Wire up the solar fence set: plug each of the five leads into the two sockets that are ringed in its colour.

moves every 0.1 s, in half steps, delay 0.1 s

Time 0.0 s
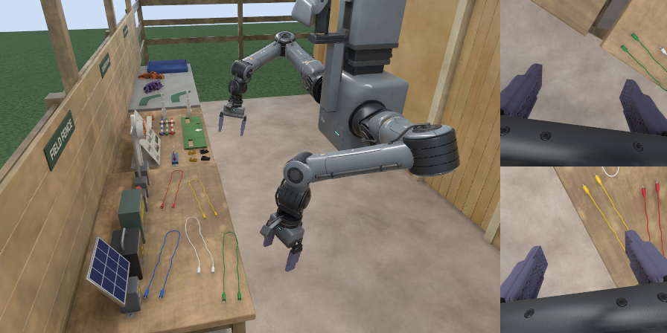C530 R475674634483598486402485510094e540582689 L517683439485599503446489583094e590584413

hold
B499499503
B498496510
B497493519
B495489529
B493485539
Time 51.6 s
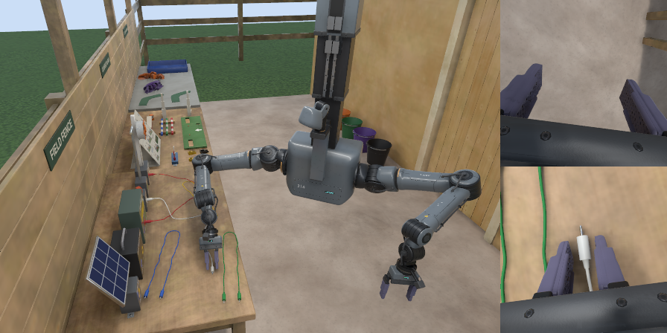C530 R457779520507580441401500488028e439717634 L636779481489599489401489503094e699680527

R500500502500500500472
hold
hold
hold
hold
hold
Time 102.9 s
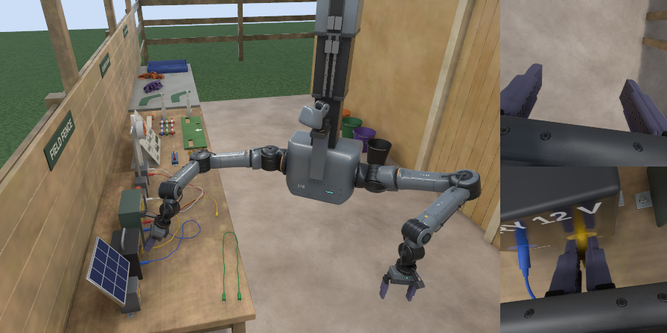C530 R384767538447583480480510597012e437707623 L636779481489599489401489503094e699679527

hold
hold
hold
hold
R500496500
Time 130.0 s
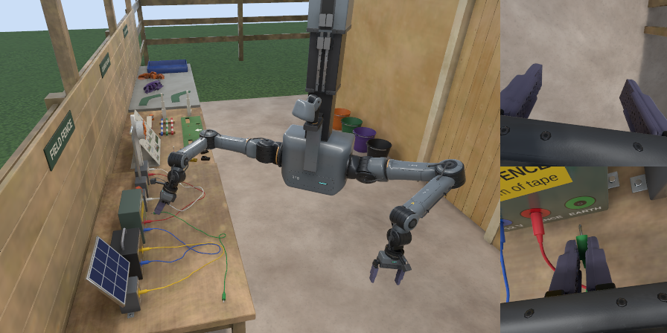C530 R379767602449584481480510598012e442705683 L632779501489599489401489502094e695679547

hold
hold
hold
hold
R490500498
R480500499
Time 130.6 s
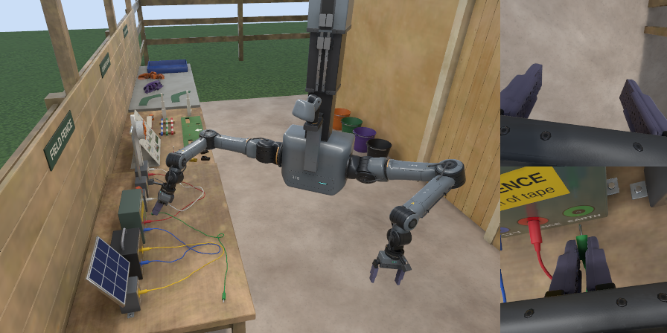C530 R378767602449584481480510598012e441705683 L632779501489599489401489502094e695679547

R478498496
R480496497500500502500
R482496497
R482494497497502504500
R478492496497502506500
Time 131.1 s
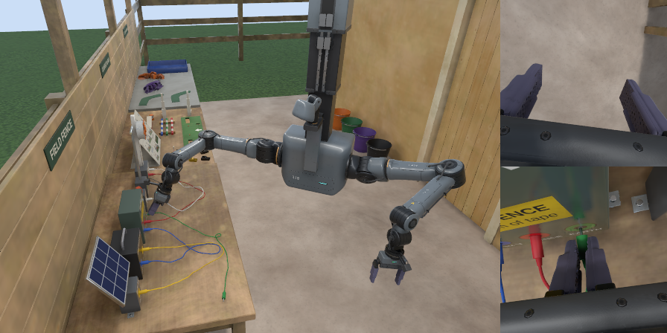C530 R373767601449584481480510597012e440705681 L632779501489599489401489502094e695679547

R472490495
R468490495499502506500
R464488494
R464488494497502508500
hold
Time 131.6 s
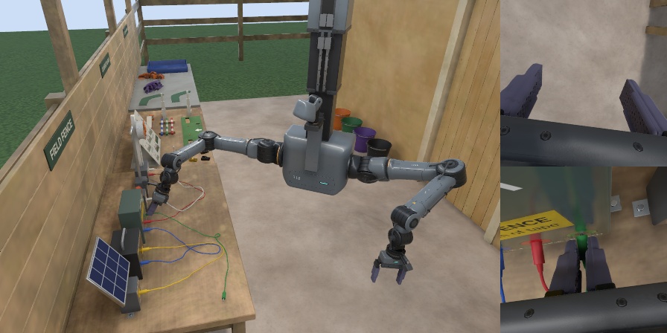C530 R371767601449584481480510598012e440705679 L633778501489599489401490502094e695679547

hold
hold
R480490497499502506500
R488494498499500504500
R496498499500500502500
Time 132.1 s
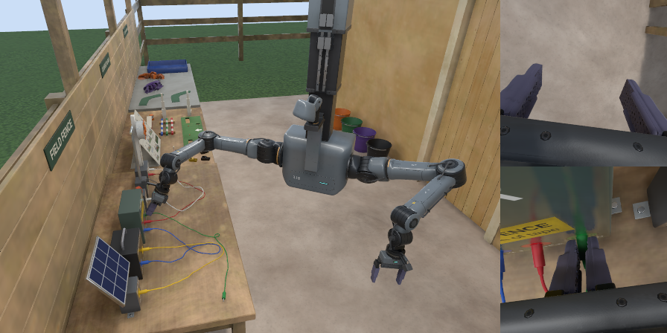C530 R371767601449584481480510597012e440705679 L633778501489599489401489502094e695679547

R502502500500500500500
R504502501
hold
R504502501500500498500
hold
R504502501500500498516
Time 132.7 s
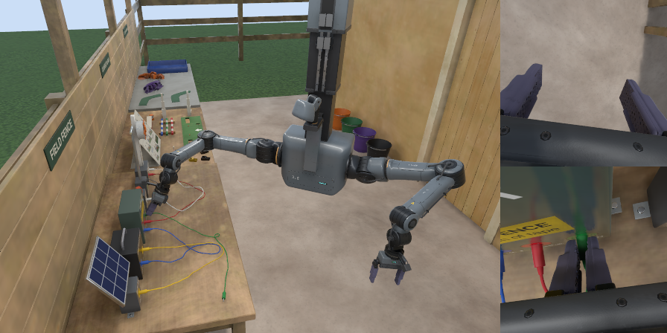C530 R371767601449584481480510598012e440705680 L632779501489599489401489502094e695679547

hold
hold
hold
R502498500
R510484502
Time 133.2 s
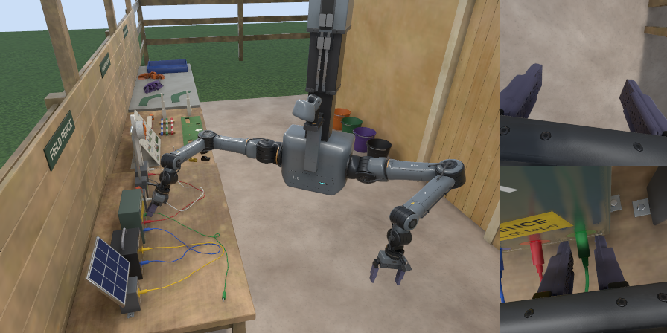C530 R372767601449584481480510598028e440705680 L632779501489599489401489502094e695679547

R522468504
R540452501500498500500
R554442493500496500500
R566452466502492500500
R575470440502488500500
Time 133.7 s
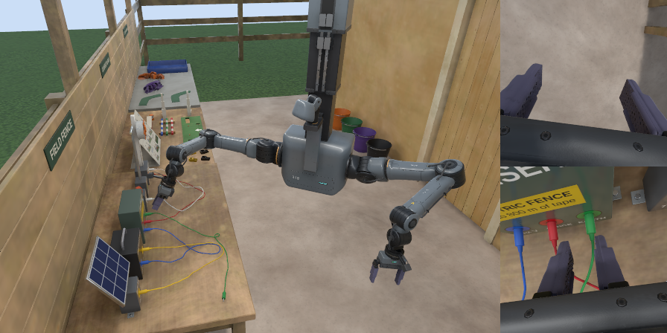C530 R384755599450584480477510597028e441704681 L632779501489599489401489502094e695679547

R574488421502480500500
R571502415502472500500
R571504413502468500500
R571504413502464500500
R572504411502464500500
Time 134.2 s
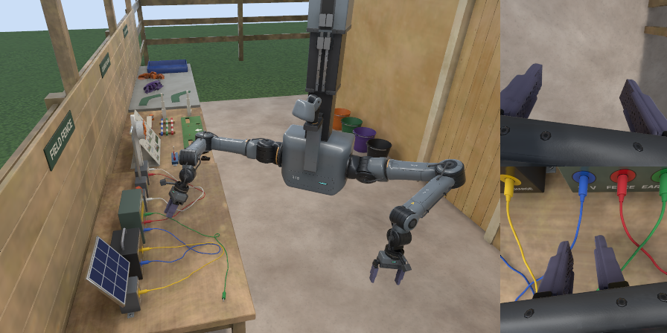C530 R404754576456584468452508587028e436703669 L632779501489599489401489502094e695679547

R571504413502464502500e487490445
R569504412502464502500e489488443
R569504412502464502500e490490438
R571504413502464502500e492492436
R571502413502462502500
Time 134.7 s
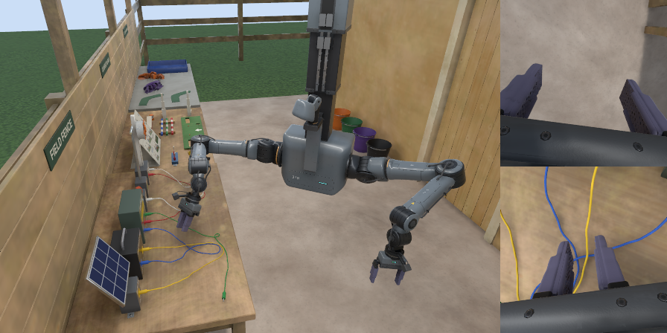C530 R425755551467584457425504566028e434700653 L632779501489599489401489502094e695679547

R569504412500462502500
R569504412500464502500
R569504412502464502500
R569504412502464502500
R569504414500466502500e512492427
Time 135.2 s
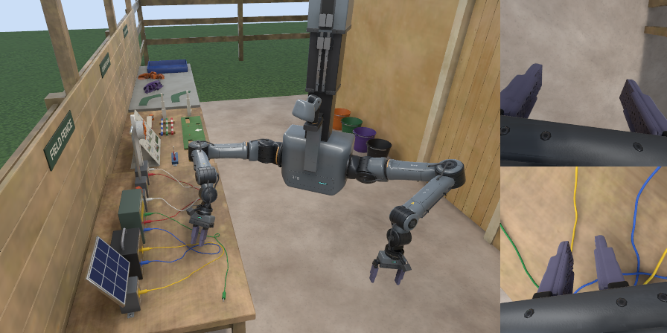C530 R444756527482584449407502536028e434699632 L632779501489599489401489502094e695679547

R571508415500466502500
R571512416500468502500
R570520418498472502500
R565526424498480502500
R558532433500488502500
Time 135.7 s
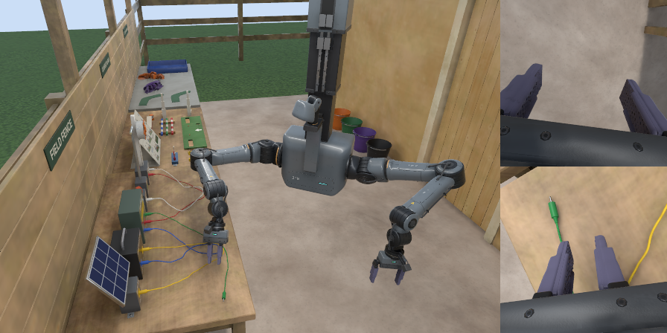C530 R464761504495583445400500509028e441700611 L632779501489599489401489502094e695680547

R545528449500494500500
R530520468
R512512486
hold
hold
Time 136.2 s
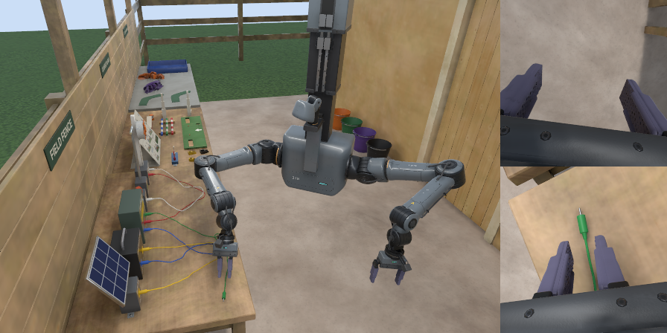C530 R471766496496583445400500507028e445702602 L632779501489599489401489502094e695680547

hold
R500508490500498500500
R500520478
R498534465500496500500
R497540459
R497538467500496500500
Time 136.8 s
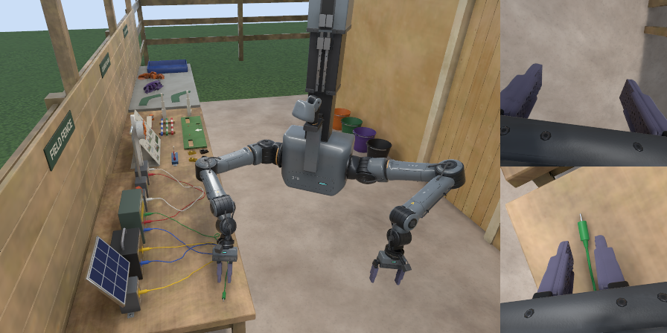C530 R471771491497584445400500504028e449705597 L632779501489599489401489502094e695680547

R500534478
R498528488
R499520494
R498512498
hold
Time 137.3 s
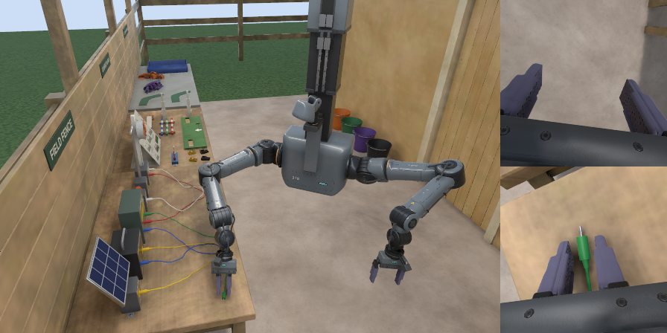C530 R471779486498584445400500503028e451709594 L632779501489599489401489502094e695680547

hold
R502500500498500500472
hold
R500500500
hold
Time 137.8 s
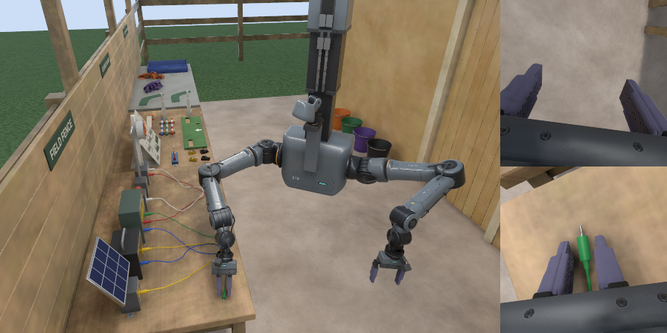C530 R471779486498583444400500503028e451709595 L632779501489599489401489502094e695680547

hold
hold
hold
hold
R500496500
R500482502e498482502
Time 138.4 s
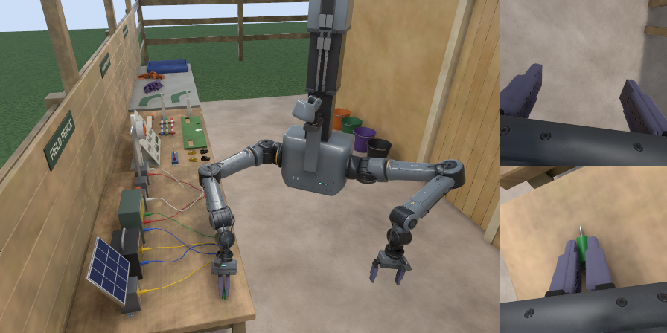C530 R471779486498583444400500503012e451709595 L632779501489599489401489502094e695680547

R497464506500504500500
R494456511502514500500
R493458515500522500500
R493468517500520500500
R493476517500514500500
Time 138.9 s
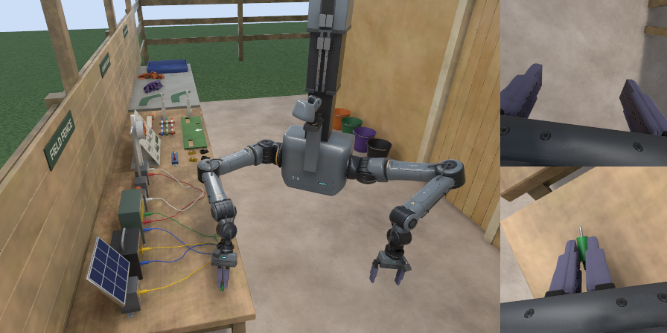C530 R469769489491583445401500516012e450703596 L632779501489599489401489502094e695680547

R496488510
hold
R500500500
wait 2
R494484511
R486468524
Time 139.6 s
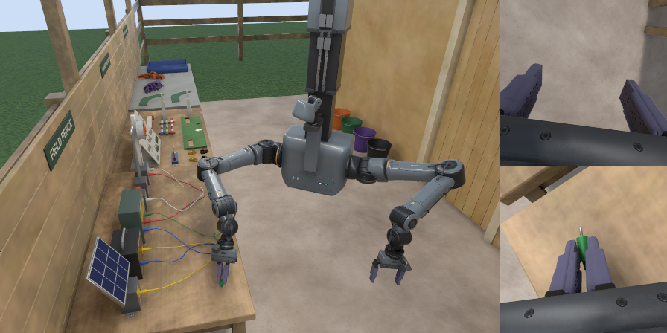C530 R469767491490583445402500518012e448702598 L632779501489599489401489502094e695680547

R475448540
R469436554
R461436564502500500500
R454448571
R446460578
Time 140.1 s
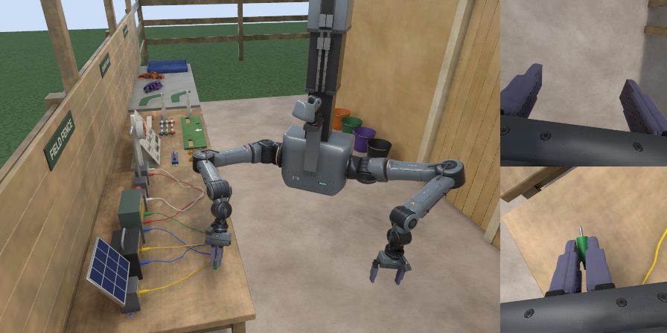C530 R460752504490583445402500518012e441696613 L632779501489599489401489502094e695680547

R443476584
R441490585
R439500585
R437502585500504500500e486506595
R437502585500506500500
